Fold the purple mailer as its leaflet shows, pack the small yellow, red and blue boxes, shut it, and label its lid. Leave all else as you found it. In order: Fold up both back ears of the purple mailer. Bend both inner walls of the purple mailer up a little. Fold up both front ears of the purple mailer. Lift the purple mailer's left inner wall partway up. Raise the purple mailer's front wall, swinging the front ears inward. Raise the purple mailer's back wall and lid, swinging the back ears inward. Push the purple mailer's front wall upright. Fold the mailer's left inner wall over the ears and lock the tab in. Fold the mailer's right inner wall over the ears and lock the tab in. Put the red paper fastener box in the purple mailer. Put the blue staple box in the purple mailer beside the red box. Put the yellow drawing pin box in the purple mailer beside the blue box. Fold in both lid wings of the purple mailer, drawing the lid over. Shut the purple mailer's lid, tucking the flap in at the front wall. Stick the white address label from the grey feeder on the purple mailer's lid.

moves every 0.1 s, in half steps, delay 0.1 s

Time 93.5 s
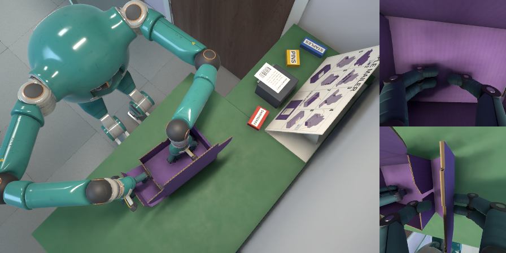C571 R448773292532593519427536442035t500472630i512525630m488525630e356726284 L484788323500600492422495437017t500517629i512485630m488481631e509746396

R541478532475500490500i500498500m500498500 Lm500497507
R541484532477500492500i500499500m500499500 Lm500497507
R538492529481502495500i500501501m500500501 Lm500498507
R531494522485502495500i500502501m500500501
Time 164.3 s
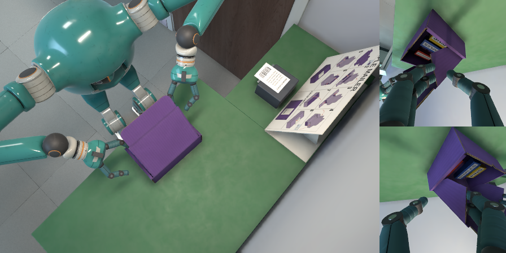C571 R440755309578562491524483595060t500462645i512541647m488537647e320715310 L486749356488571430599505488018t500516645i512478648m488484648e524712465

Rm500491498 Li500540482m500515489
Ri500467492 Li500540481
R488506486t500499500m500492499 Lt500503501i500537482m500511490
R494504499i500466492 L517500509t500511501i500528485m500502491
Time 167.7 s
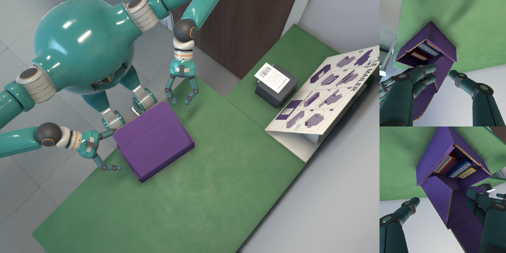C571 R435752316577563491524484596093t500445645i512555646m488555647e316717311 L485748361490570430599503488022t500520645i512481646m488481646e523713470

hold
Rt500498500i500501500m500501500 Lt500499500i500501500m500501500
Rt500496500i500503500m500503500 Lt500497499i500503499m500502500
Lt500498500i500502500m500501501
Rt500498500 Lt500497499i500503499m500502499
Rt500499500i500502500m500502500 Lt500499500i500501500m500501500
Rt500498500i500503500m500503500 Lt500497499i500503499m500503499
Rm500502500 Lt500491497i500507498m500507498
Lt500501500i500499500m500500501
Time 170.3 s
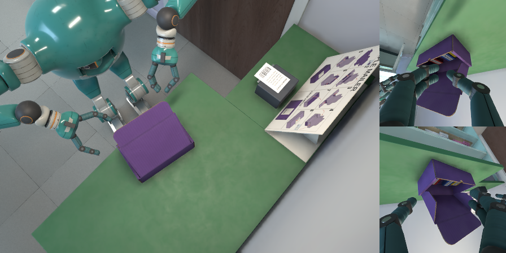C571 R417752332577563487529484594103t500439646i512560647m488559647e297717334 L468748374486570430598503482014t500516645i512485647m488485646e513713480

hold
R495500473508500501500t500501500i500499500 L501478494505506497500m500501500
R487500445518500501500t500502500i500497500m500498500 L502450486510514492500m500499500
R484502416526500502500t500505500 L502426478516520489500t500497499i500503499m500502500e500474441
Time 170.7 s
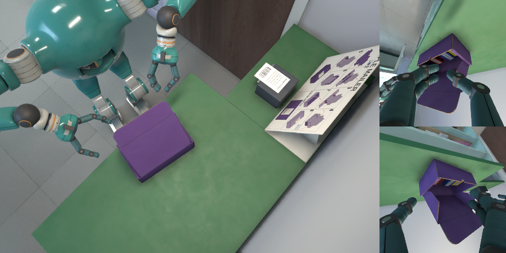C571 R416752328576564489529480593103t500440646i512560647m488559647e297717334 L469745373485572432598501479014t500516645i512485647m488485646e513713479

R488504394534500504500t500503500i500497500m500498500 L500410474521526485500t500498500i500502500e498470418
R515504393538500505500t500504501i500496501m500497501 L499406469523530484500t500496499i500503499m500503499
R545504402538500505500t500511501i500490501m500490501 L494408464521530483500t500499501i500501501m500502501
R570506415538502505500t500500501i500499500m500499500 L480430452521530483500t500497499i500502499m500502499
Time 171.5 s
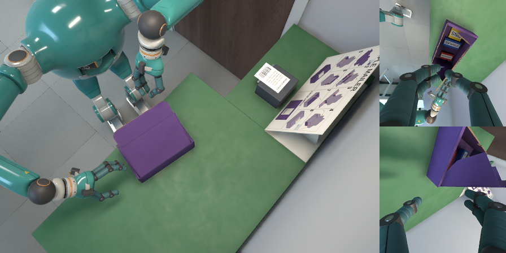C571 R438755291571564528532435568086t500448646i512551647m488551647e335719318 L458718351482594471577495436008t500513646i512488647m488488647e498694430

R600522507536502504500t500500499i500499500m500499500 L441502419519526485500t500499500
R586526533534504504500t500506500i500495500m500495500 L444502425519526485500
R569528548530504503500t500495499i500505499m500503499 L449502430517524487500m500501500
R554526550524502502500t500498500i500502500 L456500440512520488500
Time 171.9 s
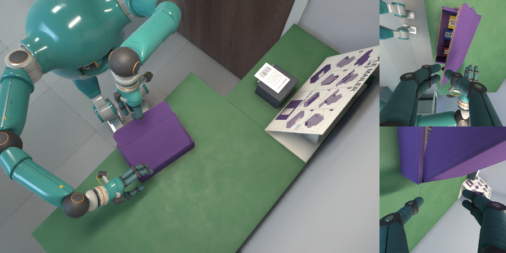C571 R457760298570557543536420549075t500454646i512545647m488546647e355725316 L446718335488599488562498422007t500512646i512489647m488489647e475693407

R542520540518500501500 L465500453510514492500
R528512527512500500500i500501500m500501500 L478502472507508495500
R514506513506502499500 L490500486503504496500
L499498496
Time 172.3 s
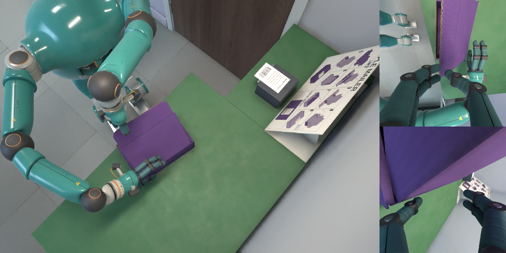C571 R464763304570553548536416540080t500451646i512548647m488548647e360728316 L441719329492600495556500417006t500512646i512489647m488489647e457695397

R500500500500500500500
hold
hold
hold
hold
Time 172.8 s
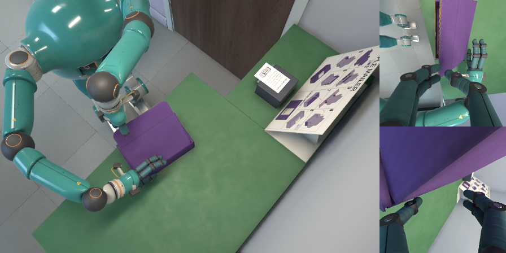C571 R464763304570553548536416540080t500451646i512548647m488548647e360728316 L441719328492600494556500417006t500512646i512489647m488489647e457695397

L500500498
hold
hold
hold
R497498504498498500500 L500514502
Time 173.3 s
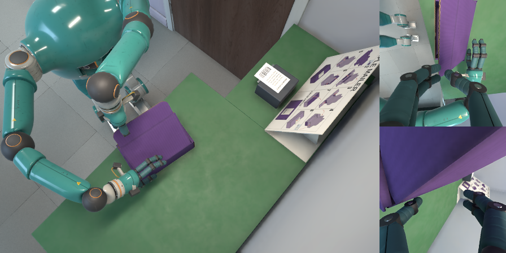C571 R464763304570553548536416540080t500451646i512548647m488548647e360728316 L441719328492600494556500417006t500512646i512489647m488489647e457695397

R495498507496496497500 L499528504
R494500509494496497500 L499528506500500502500
R494500509495496495500 L497522506
R494500509493494495500 L492518511
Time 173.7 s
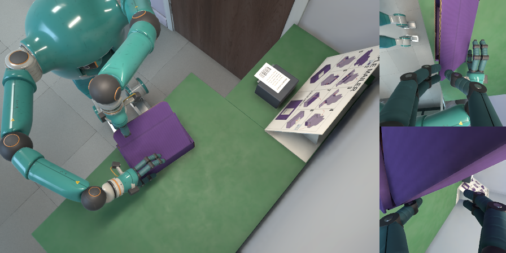C571 R463763306569553548534417544080t500451646i512548647m488548647e358728316 L441724329492600494556500417006t500512646i512489647m488489647e464696399

R492502509491492494500 L487520518
R490502508484488489500 L478536533
R490504510478484484500 L469552547
R490506510475480481500 L467562549
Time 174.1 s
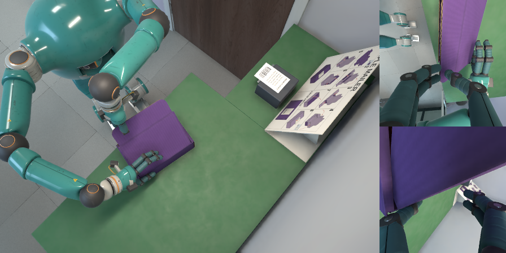C571 R461763308570553548524419554080t500451646i512548647m488548647e354728315 L437730335492600494556500417006t500512646i512489647m488489647e474697403

R488506510473480481500 L468568545
R488506510473480481500 L470572542
R486508508471478481500 L475576536498500500500
R486510508467474478500 L478580531487500492500
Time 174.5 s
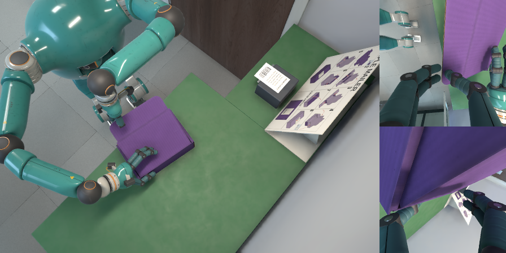C571 R458764310570553548503430572080t500451646i512548647m488548647e350730315 L430745345492599494556499417007t500513646i512489647m488489647e482701406

R484514507464472475500e483508495 L481584529473500481500t500499500
R484514507462472475500 L486586524460500473500
R484514507466474476500 L489584518453500467500
R489512504476480484500 L492572513451502467500
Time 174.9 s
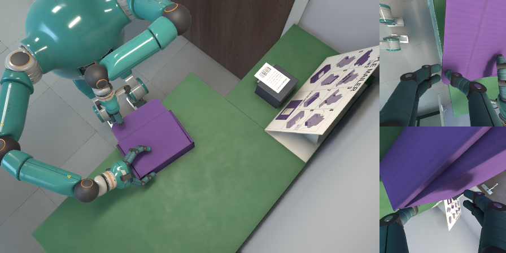C571 R455767312570553548476455586080t500451646i512548647m488548647e346733314 L427763350508595470554471421006t500512646i512489647m488489647e484699408

R494506501487490492500 L495558505451502467500e466504472
L500548498449500467500t500499499e457518456
R500500502 L506544489451500467500e446522450
R502498500504502503500 L512540480453500467500e438526449
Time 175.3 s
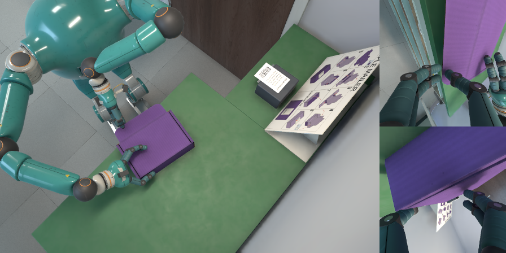C571 R454768312570553548467464587080t500451646i512548647m488548647e345734314 L427774350529572437540431440006t500512645i512489647m488489647e475701401

R502498500509506506500 L516532476456500470500e441534451
R504494499514510511500 L513514482471500481500e460522471
R508492499522516516500t500503500 L510492488485498491500t500501501
R513490498531522522500 L508462489496498497500
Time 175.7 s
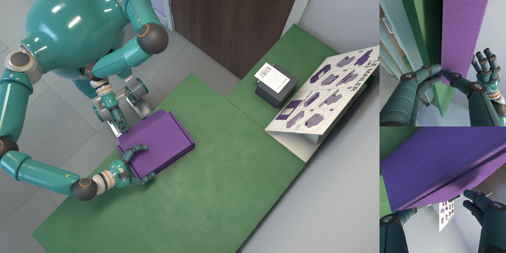C571 R455767312570553548475456586083t500448646i512548647m488548647e346732314 L429778346539547421526412460004t500510644i512488647m488489647e466705394

R515486496538528525500t500505500 L508434487504498503500t500502502
R515488496538528525500t500506500 L513420482509498506500i500503499e549470543
R513490496536526525500t500507500 L519418475509498506500t500501501e556482542
R513492494534524524500t500509500 L524430468506498503500t500502501m500502500e552502529
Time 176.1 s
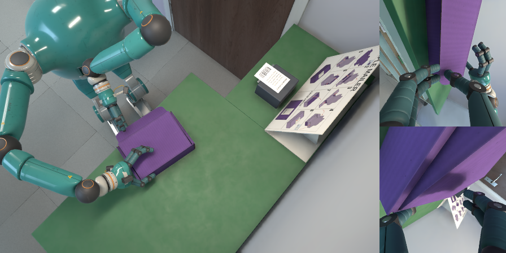C571 R458765310570553548497435576085t500446645i512548647m488548647e349730315 L430767345538550422528414458007t500511645i512487647m488488647e471699400

R513492494531522522500t500509500 L527442464i500504499m500502499e541506521
R511494496528520517500t500509500 L529454462e528502517
R508494499522516514500t500509500 L529466464502498500500i500505499m500502499
Rt500509500 L524484470508498503500
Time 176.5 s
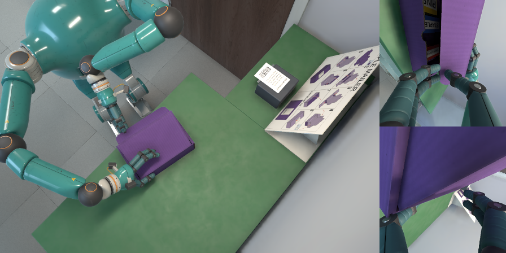C571 R460764308570553548520421558082t500449645i512548647m488548647e354728316 L435754338537553424529415456006t500512646i512488647m488489646e481699406

R501496504502500500500t500509501 L518500477513498508500
R497496506493494495500t500509501 L511514486518500511500m500500501
R492498509486488489500 L505522493522500514500i500500499
R490500510480486486500 L502528500522498514500i500498500m500499500
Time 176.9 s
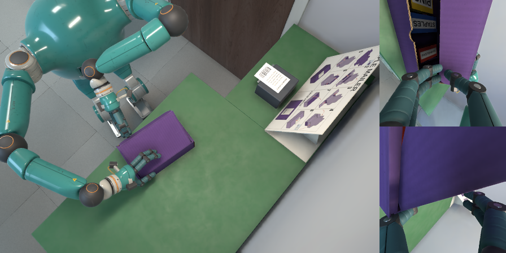C571 R461764308569553549520421558079t500451645i512548647m488548647e354729315 L437754334535561428533421449003t500511646i512492646m488490646e483700407

R490502512478484484500 L499532504518498511500
R490500510480484486500 L497534506513500508500t500503501
R492502509484488489500t500505500 L497528506509500506500e505510497
R497500506491492494500 L499516504e502500500
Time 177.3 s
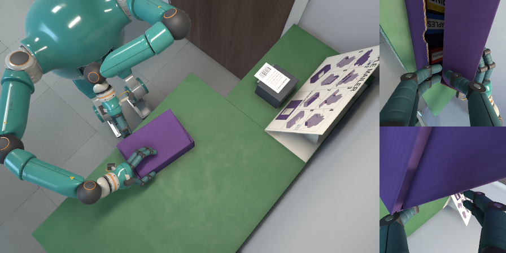C571 R458765310570553548503431572078t500453646i512548647m488548647e350730315 L436761336529572437540431439004t500511645i512490646m488489646e485704406

Rt500503500 L502506500504498503500
Lt500504501
R500498502 L505500497502500500500
Rt500502499
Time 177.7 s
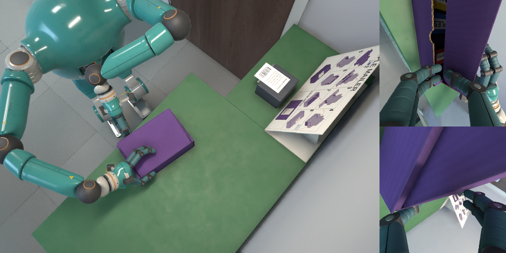C571 R458765310569553549500433574078t500453646i512548647m488548647e350730315 L435763337528574438541433438005t500511645i512490646m488489646e485704406

hold
R498498502498500498500t500501499 L502500498500498500500
R498500502493492495500 L498502498498494500500t500504501
R495504503487484492500 L494504497498492498500
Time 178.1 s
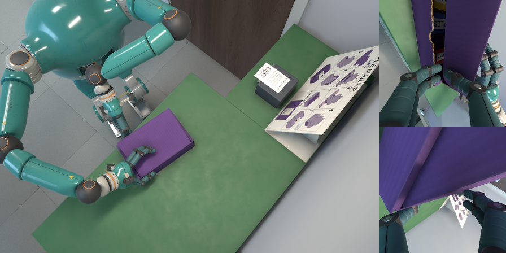C571 R458765310570553548499433574079t500452645i512548647m488548647e350730315 L435763337528574438541433438005t500511645i512490646m488489646e485704406

R493508503486482489500t500501500 L494504499
R491510503484486489500t500499501 L495506503t500505502
R491510505482486489500t500498501 L497508508
R489512504482484489500 L496506510
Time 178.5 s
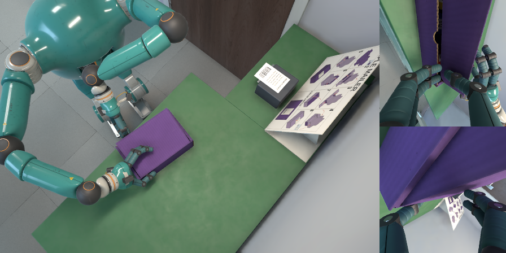C571 R457765311569553550485443581079t500453645i512549647m488548647e349732314 L433765338531573439542432440004t500511645i512490646m488489646e482704403

R489514504480484486500 L494490513
R489516502476482484500t500499500 L497468520500500502500t500506502i500499500
R487514502474482483500 L513452531499502504500
R490512500476482484500i500498500 L534444538501502504500t500500499i500498500m500498500
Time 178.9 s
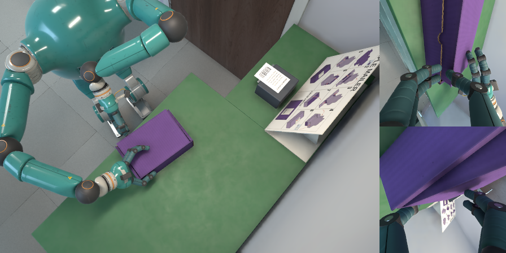C571 R455767312568553551471455585080t500451646i512549647m488548647e348734314 L432762341530573438542432440009t500515646i512490646m488489646e482703405

R492510501478484484500 L548444539503504507500t500498499
R492512501482486487500 L552448537503504509500i500498500e558484577
R494510499486488489500i500498500 L544460530501504506500
R496508497489492494500i500497500 L527474519
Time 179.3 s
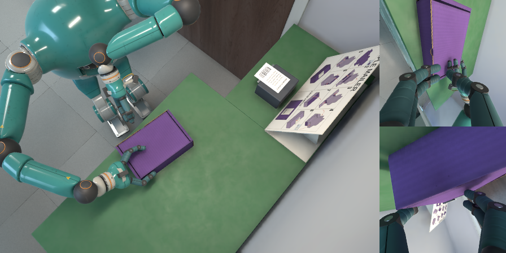C571 R453769312569552551456474586081t500451646i512549646m488548647e345736314 L443749350524575438544435439010t500515646i512488646m488487646e496698422

R494512497492494497500 L515488509
R494514497 L506496501502500500500
hold
hold
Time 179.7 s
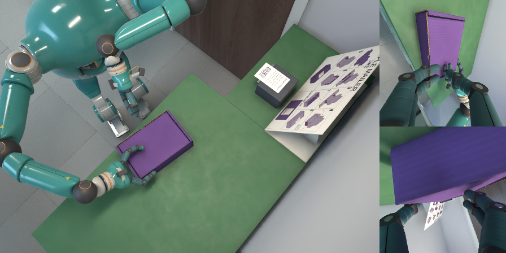C571 R453768312569552551453478585081t500451646i512550646m488548647e345737314 L445747352523575438544435438010t500515646i512487646m488487646e497698425

Ri500496501
Ri500495501
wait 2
R494496489t500502500i500497500m500498500e502486500
R489476480t500506500i500494500m500495500
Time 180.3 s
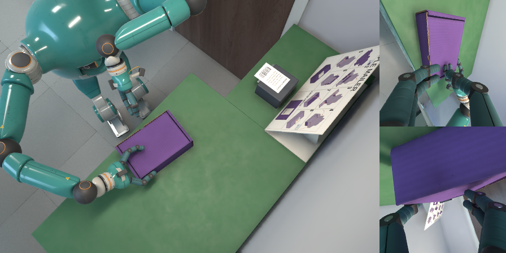C571 R453768311568552551453478585080t500451646i512549647m488548647e346736314 L445747352523575438544435438010t500515646i512487646m488487646e497698424

R480454476t500515499i500489500m500488500
R471446479t500520498i500485499m500484499
R467448480t500498500i500499500m500499500
R467456482t500494500i500502500m500503500
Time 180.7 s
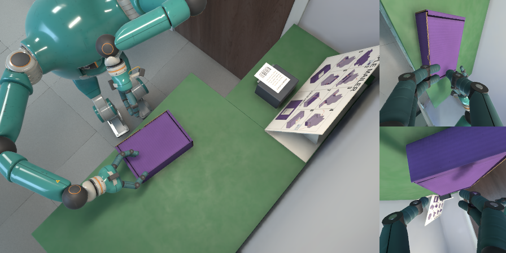C571 R447758306568553551453479585053t500466645i512537646m488536646e343731314 L445747352523575438544435438010t500515646i512487646m488487646e497698424

R474466485
R481478491t500497500m500503500
R490490496i500501500
Rt500499500
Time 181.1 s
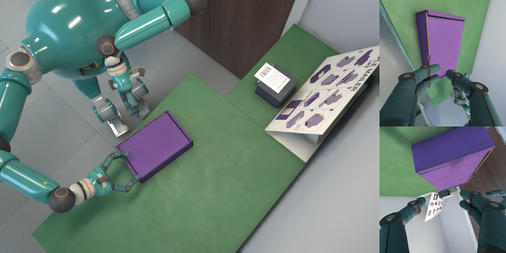C571 R442753304568553551452479585067t500457645i512541647m488541647e340729315 L445747352523575438544435438010t500515646i512487646m488487646e497699424

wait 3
R500500500 B500500501
B500503509
B498507523
B496511540
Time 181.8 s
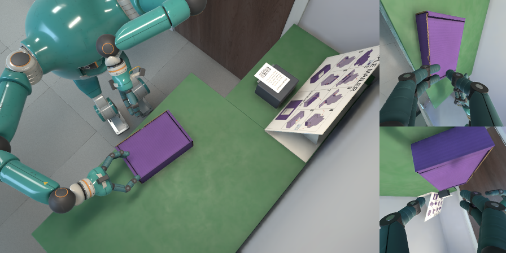C571 R444753305568553552452479585068t500457645i512541647m488542647e342729315 L446747352524575439545435438010t500515646i512487646m488487646e498699426

B494515553
B493518562
B492519567
B492519567
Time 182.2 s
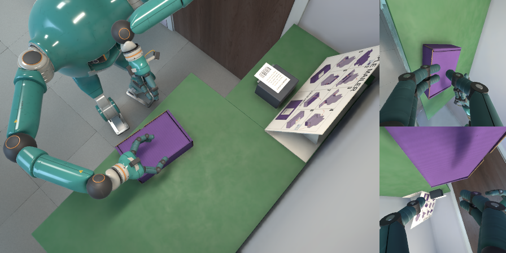C571 R473753325557553563437479575068t500457645i512541647m488542647e374729318 L467747373534575444555435447010t500515646i512487646m488487646e505699458

B493518563
B495515553
B496511540
L498500498500500500500 B497506524
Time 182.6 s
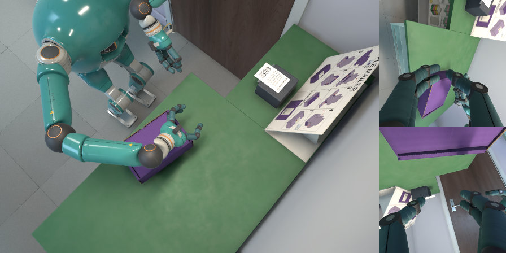C571 R498752352545553572425479563068t500457645i512541647m488542647e400729325 L483747397543575450563435458010t500515646i512487646m488487646e505699485

hold
L498500498
hold
hold
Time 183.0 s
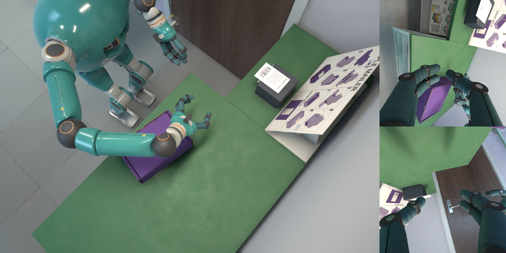C571 R500753355543553573423479561068t500457645i512541647m488542647e402729326 L484747400545575451564435459010t500515646i512487646m488487646e505699488

hold
hold
hold
Rt500501500i500499500m500499500 L524504504497502495500i500499500m500499500
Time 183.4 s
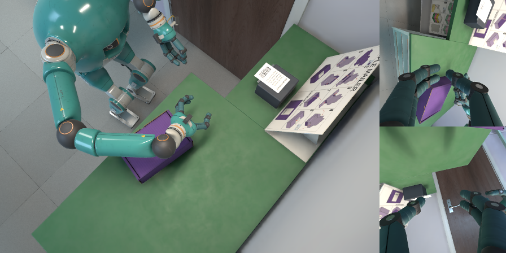C571 R500753355543553573423479561068t500457645i512541647m488542647e402729326 L485747400545575452565435459010t500515646i512487646m488487646e505699488

Rt500507500i500495500m500495500 L549510509494506489500t500502499i500498500m500498500
Rt500503500i500497500m500497500 L575516513489508484500
Rt500507500i500495500m500495500 L593520514487508480500t500503500i500497500m500497500
Rt500517497i500487498m500487498 L599520515485510479500e521544579
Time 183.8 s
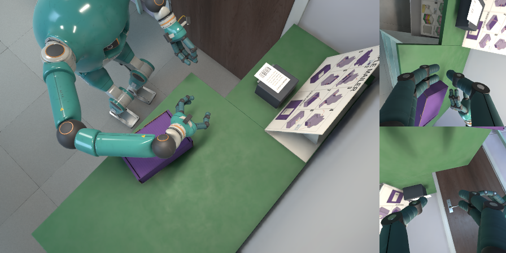C571 R500753355543553573423479561060t500461645i512538647m488538647e402729326 L500750402550566444555426461014t500516645i512485646m488485646e510706499

Rt500505500i500495500m500495500 L599520515485510479500t500502500i500497500m500497500e516544582
Rt500501500 L599520517483510479500e511548579
Rt500504500i500496500m500496500 L601522517484510477500t500503500i500497500m500497500e505548574
Rt500501500i500498500m500497500 L599520515485510479500
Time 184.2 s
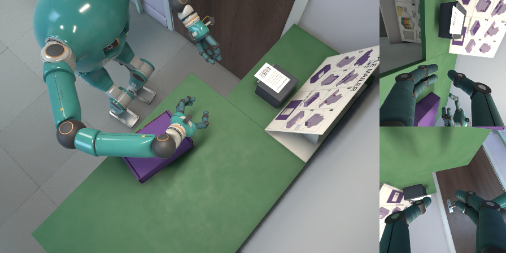C571 R500753355543553573423479561047t500468645i512532646m488532646e402729326 L519753405554552434541415466018t500518645i512483646m488483646e512713512

Rt500505500i500496500m500496500 L601520513485510479500t500503500i500497500m500497500
Rt500501501 L601520515483510479500
Rt500505499i500496499m500496499 L597520517483510479500
Rt500515495i500488497m500488497 L577516513487508483500t500501500
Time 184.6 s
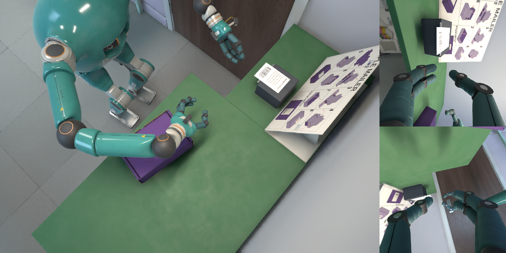C571 R500753355543553573423479561039t500472645i512528646m488528646e402729326 L541757408556536425525407474024t500521645i512480646m488480646e512723525

Rt500504500i500496500m500496500 L552512507492506490500
Ri500498501m500498501 L524504502495502495500
Rt500497502i500501501 L508502501
Rt500506499i500495499m500495499
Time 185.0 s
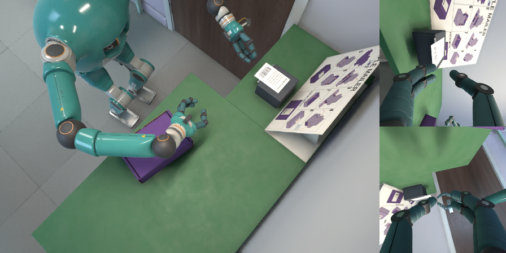C571 R500753355543553573423479561028t500478644i512523646m488523646e402729326 L551759409555527421518404479025t500522645i512480646m488479646e512729529

Rt500500501i500499500m500499500
Rt500505499i500496499m500496499
Rt500495501i500502501m500501501
Rt500496501m500501501
Rm500502501
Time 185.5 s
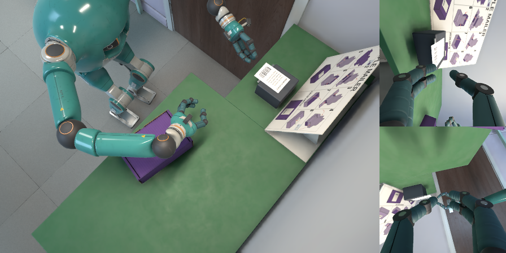C571 R500753355543553573423479561022t500481644i512520645m488520645e402729326 L551760409555527421518404479025t500522645i512480646m488479646e512729529

hold
hold
hold
Rt500502500i500499500m500499500 L501510492496502497500e508544501
Rt500504499i500498500m500497500e500500500 L508520489495502493500e510584502
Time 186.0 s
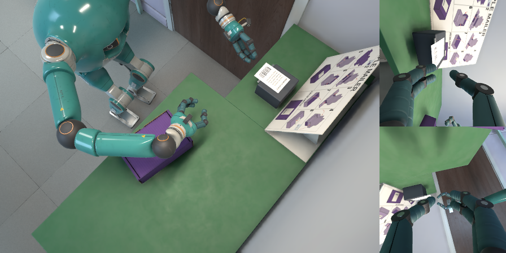C571 R500752355543553573423479561028t500477646i512522646m488522646e402729326 L551760408555526420517403480025t500522645i512480646m488479646e512733529

Rt500505500i500496500m500495500 L516528493495500493500t500496499i500502499m500503499e506606501
Ri500496500 L514526492493500493500t500500501i500499500m500500501e500616498
Rt500502500i500498500m500499500 L515526495493498493500t500497500i500502500m500502500e493622495
Rt500503500i500496500m500497500 L519528493495498495500t500500501i500499500m500499500e490606488
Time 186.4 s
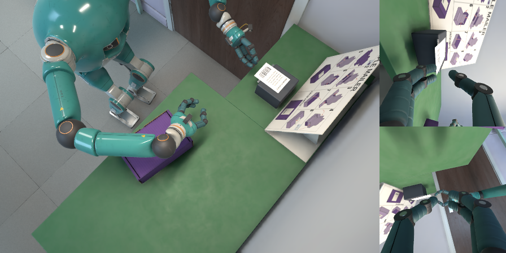C571 R500753355543553573423479561019t500482645i512518646m488518646e402729326 L554766407556520420512402484024t500521646i512480646m488480647e513757528

Ri500499500 L522518490494498497500t500496499i500503500m500503499e491576482
Rt500501500m500499500 L519512485496500497500t500499500i500499501m500501500e494552479
Rt500501500i500499500m500499500 L517506485498500498500t500497499i500502500m500503500e498530479
Rt500504498i500497499m500497499 L515502486t500499500i500501500m500501500e501516482
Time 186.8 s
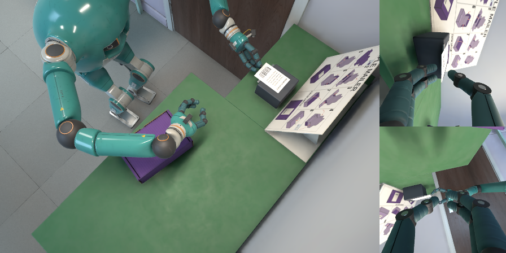C571 R500752355543553573423479561015t500484645i512517646m488516646e402729326 L558769404557517419510401486020t500518645i512481647m488482646e511769524

Rt500501500i500500501m500499500 L513502486e501514482
Rt500503499i500498499m500497499 L510500488t500496499i500503499m500502499e501512484
Rt500498501i500500501m500501500 L509498493t500501500i500500501m500499500e500510490
Ri500499500m500501501 L505500497t500498500i500502500m500502500
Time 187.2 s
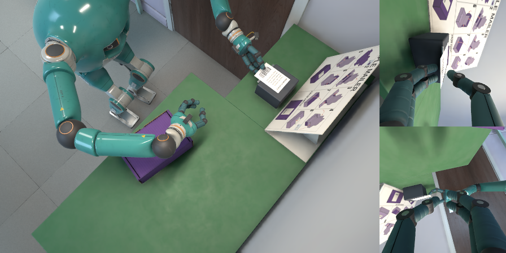C571 R500753355543553573423479561012t500486645i512515646m488514646e402729326 L561769402557517420510401487016t500516645i512483646m488483646e511771522

Rm500501501 Lt500501501i500500501m500500501
Lt500499500i500501499
Lt500499500i500502500m500501500
Lt500495500i500505500m500505500
hold
Lt500496500i500505500m500505500
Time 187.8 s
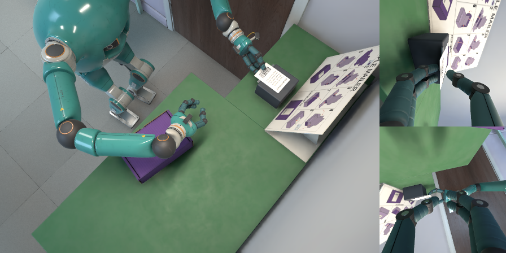C571 R500753355543553573423479561014t500484645i512515646m488515647e402729326 L561769402557517420510401487011t500514645i512485647m488486647e511772521

Lt500496500i500505500m500505500
Lt500496500i500505500m500505500
Lt500496500i500505500m500505500
Lt500496500i500505500m500505500
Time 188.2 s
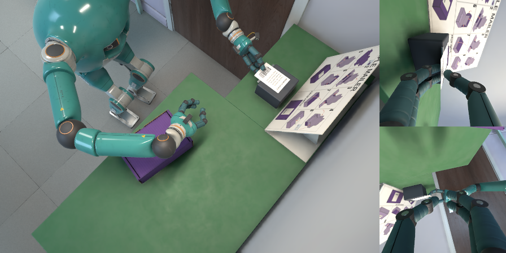C571 R500753355543553573423479561014t500484645i512515646m488515647e402729326 L561769402557517420510401487001t500509645i512491647m488491647e511772521

Lt500499499i500501499m500501499
L500496500t500496498i500503498m500503498
L500490498
L500478498i500503499
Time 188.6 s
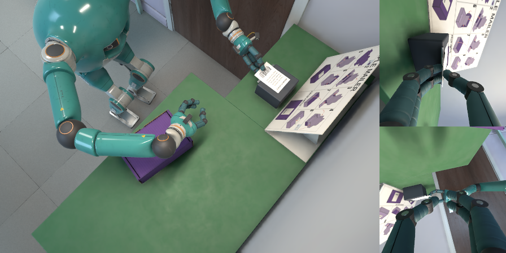C571 R500753355543553573423479561014t500484645i512515646m488515647e402729326 L561768402557517420510401487000t500508645i512493646m488493646e512771521

L502466498
L505456495
L510452492
L512452490i500503499m500502500
